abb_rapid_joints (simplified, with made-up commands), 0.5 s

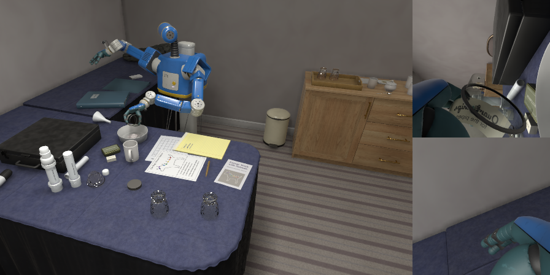R joints -52 99 78 131 -118 104 -20, 426 -491 1207, 79 -17 -59, -34 -92 -18, 96, tips 15 -12 123, 21 106 124, 4 106 125. L joints 47 39 -46 108 -3 -71 22, 686 120 981, 63 43 -65, -75 56 -36, 61, tips 16 -9 124, 21 -84 125, 4 -87 125. Torso joints 581. Base. Camera 1810 1312 1821, -74 -43 -51, -51 86 2
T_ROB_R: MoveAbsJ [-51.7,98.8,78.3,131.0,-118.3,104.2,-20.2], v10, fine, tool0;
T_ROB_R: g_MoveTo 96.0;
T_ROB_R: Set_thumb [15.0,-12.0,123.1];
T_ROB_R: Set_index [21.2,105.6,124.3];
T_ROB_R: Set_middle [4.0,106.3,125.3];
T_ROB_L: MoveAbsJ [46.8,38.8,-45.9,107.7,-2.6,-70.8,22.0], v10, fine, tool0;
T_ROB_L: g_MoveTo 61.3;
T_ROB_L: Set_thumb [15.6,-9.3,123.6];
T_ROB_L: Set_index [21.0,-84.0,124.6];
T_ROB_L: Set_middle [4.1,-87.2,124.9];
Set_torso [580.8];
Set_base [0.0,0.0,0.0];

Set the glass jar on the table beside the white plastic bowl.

T_ROB_L: MoveAbsJ [39.6,37.7,-36.0,111.7,-2.2,-70.3,34.4], v80, fine, tool0;
T_ROB_L: g_MoveTo 46.6;
T_ROB_L: Set_thumb [17.6,-44.1,116.8];
T_ROB_L: Set_index [20.3,-62.3,121.8];
T_ROB_L: Set_middle [4.1,-74.4,123.0];
Set_base [0.1,-0.1,0.0];
